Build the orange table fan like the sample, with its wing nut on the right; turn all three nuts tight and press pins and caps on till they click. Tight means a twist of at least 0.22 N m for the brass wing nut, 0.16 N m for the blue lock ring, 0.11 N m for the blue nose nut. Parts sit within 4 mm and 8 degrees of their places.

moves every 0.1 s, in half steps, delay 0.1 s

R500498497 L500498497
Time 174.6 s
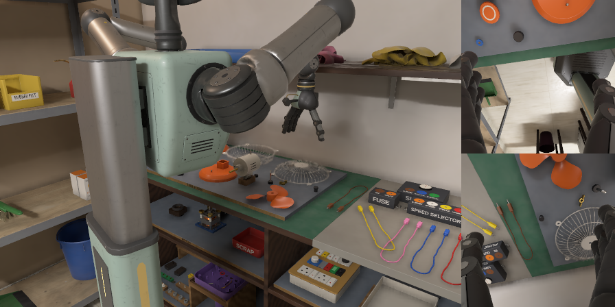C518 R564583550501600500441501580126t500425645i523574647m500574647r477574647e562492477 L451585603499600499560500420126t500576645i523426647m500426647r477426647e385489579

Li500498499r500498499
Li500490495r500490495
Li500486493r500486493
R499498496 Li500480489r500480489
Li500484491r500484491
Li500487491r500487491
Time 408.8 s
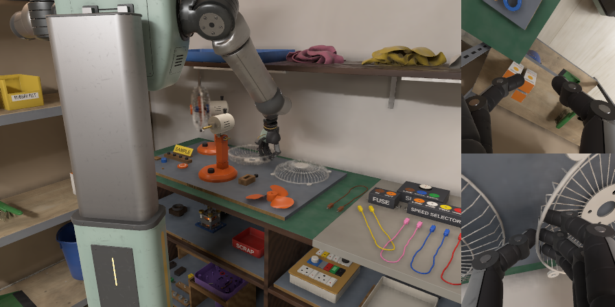C518 R545633637500596529425481563000t500492644i523515646m500506646r477510647e533553538 L372584639502600507481508402031t500525645i523400632m500476646r477397629e320489585

R503488497518500519500t500528481i500483492m500483491r500479489
R502486496518502519500t500531478i500480491m500480489r500477487
R503486494518502519500t500530479
R502484496516500518500t500524484i500483492m500483491r500479489
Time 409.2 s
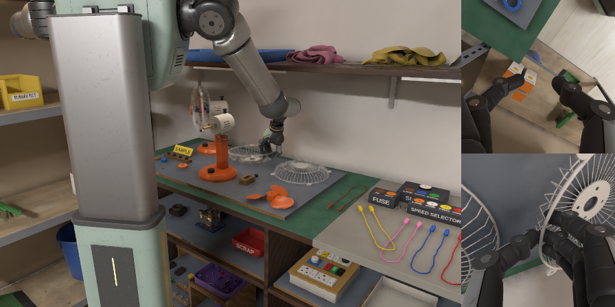C518 R545631637488590541429463560000t500494642i523515646m500507646r477511647e535555532 L372584639502600507481508402031t500525645i523400632m500476646r477397629e320489585

R502480496515500516500t500527483i500480491m500481490r500477488
R500468497511500512500t500529479i500477488m500478488r500475486
R500460497505500506500t500531478i500476488m500477487r500474485
R500462497
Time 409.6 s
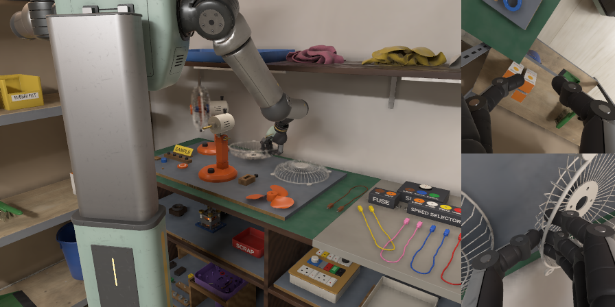C518 R545625637479585549433451556000t500494642i523516647m500507646r477510647e537556529 L372584639502600507481508402031t500525645i523400632m500476646r477397629e320489585

R500470497t500530479i500475488
R500484497
hold
R500496497501500501500
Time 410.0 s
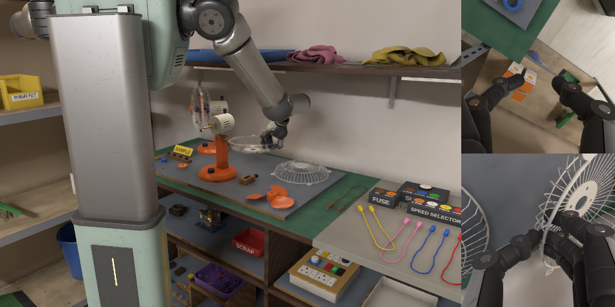C518 R545621637479585549433451556000t500494642i523516647m500507646r477510647e537555529 L372584639502600507481508402031t500525645i523400632m500476646r477397629e320489585

hold
R500496494
R501488477500510503500
R502478452500522506500
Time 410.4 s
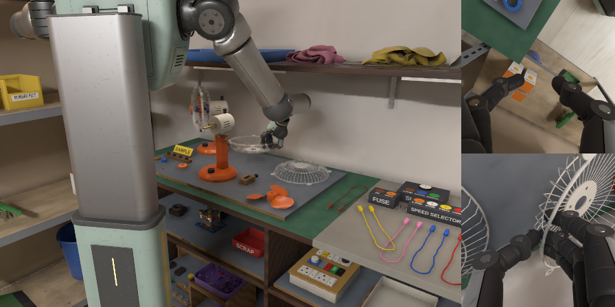C518 R545620636479584549434450557000t500494642i523516647m500507646r477510647e537557527 L372584639502600507481508402031t500525645i523400632m500476646r477397629e320489585

R506464421501534507500t500529480i500475487r500473484
R507454398502544509500e474544391
R508450390504548513500
R508452390504550513500
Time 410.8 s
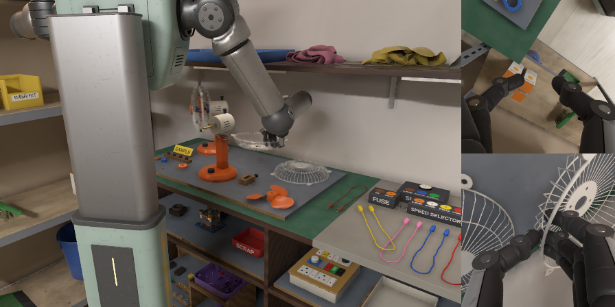C518 R546614621487583554451448570000t500494642i523516647m500507646r477510647e534563510 L372584639502600507481507402031t500525645i523400632m500476646r477397629e320489585

R508452393506550513500
R508452393508550515500e448518399
R508452393508548515500e441512405
R508454396509546513500t500529481i500474486e440504411
